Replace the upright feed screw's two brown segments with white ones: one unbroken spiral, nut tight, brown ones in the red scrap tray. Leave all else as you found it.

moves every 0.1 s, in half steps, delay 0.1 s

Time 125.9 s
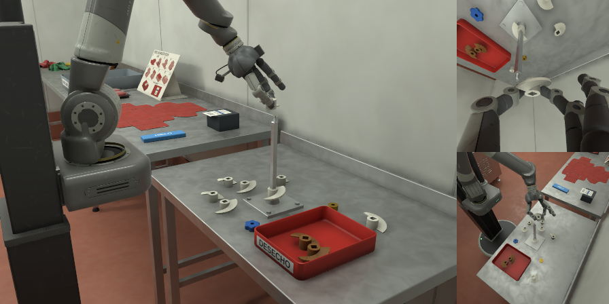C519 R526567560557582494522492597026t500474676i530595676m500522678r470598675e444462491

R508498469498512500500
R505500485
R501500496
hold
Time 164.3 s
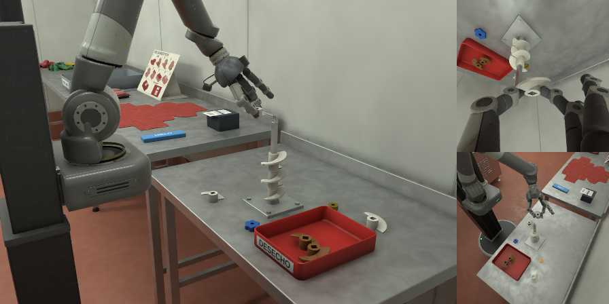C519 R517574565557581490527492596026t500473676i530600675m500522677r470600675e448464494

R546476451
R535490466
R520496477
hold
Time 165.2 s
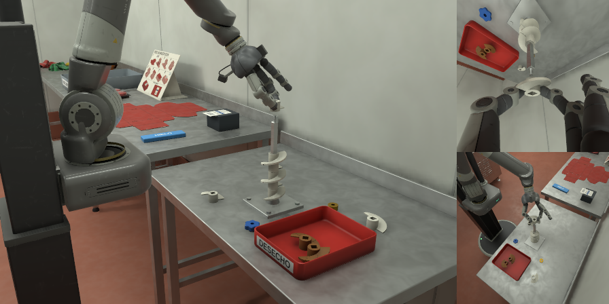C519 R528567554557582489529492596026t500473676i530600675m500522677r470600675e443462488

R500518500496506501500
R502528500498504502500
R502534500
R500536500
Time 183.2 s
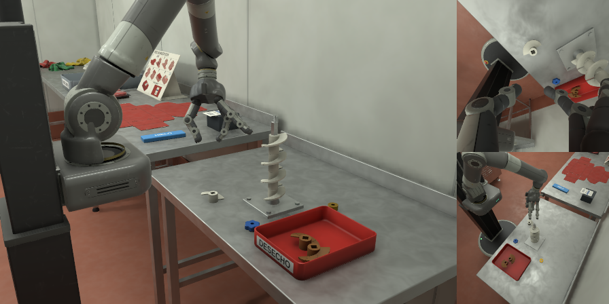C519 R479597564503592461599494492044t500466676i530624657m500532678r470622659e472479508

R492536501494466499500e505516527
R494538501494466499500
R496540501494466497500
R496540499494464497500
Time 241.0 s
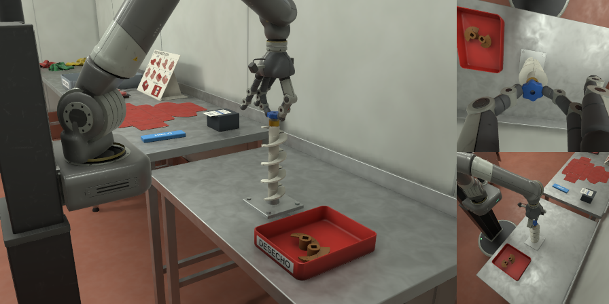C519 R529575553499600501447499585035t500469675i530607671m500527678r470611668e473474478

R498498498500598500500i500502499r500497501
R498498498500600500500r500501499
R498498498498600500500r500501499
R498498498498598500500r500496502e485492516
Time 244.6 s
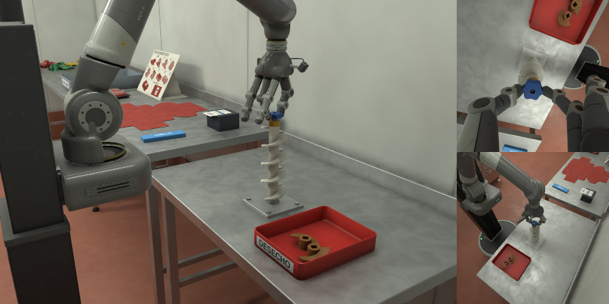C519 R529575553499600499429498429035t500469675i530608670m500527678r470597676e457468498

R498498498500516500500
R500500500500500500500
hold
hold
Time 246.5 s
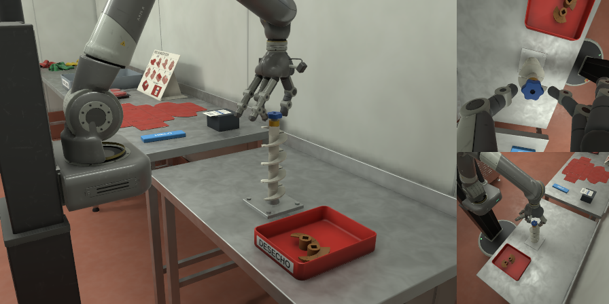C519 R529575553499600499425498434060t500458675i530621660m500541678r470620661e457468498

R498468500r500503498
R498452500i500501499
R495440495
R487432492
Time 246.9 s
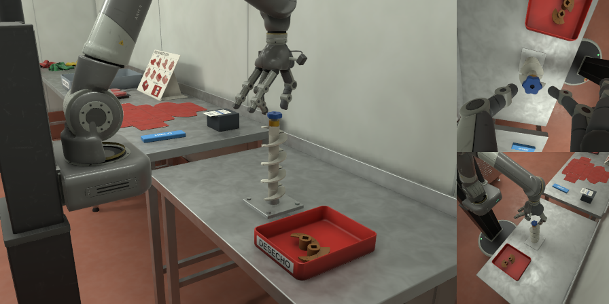C519 R529568553499600499425498434060t500458675i530624657m500541678r470625657e455467497

R473434483
R458442472
R451452467
R453462467
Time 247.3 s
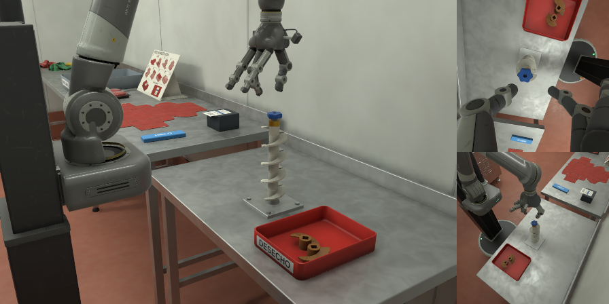C519 R523554549499600499425499434060t500458675i530625657m500541678r470625657e446463493

R464476475
R479486484
R489492492
hold
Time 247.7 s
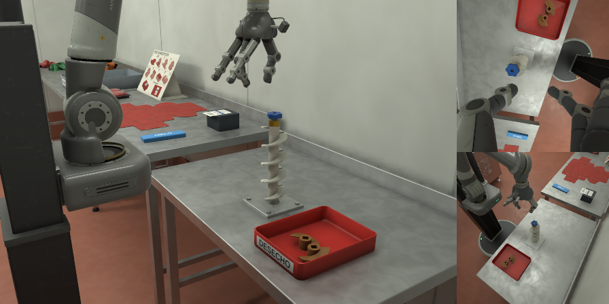C519 R515548543499600499425499434060t500458675i530625657m500541678r470625657e436460489

hold
hold
hold
hold
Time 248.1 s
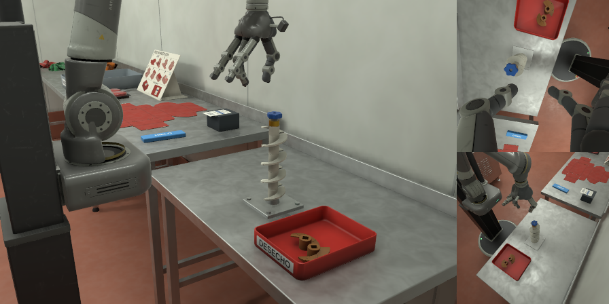C519 R514548543499600499425498434060t500458675i530625657m500541678r470625657e436460488

hold
hold
hold
hold
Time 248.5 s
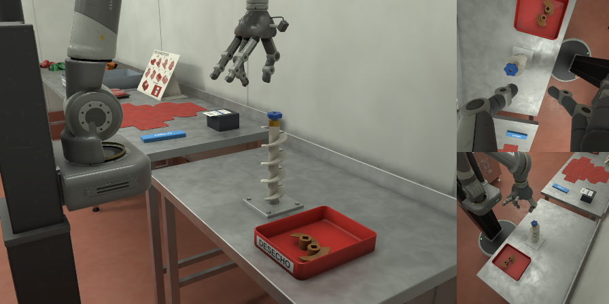C519 R514548543499600499425498434060t500458675i530625657m500541678r470625657e436460488

hold
hold
hold
hold
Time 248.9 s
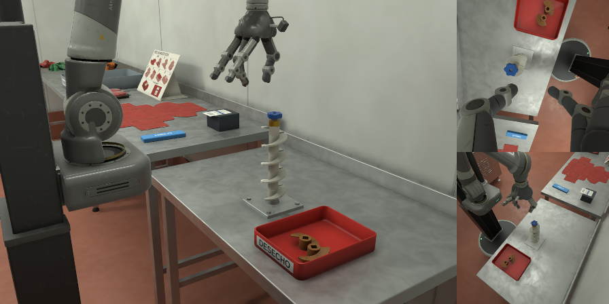C519 R514548543499600499425498434060t500458675i530625657m500541678r470625657e436460488

done
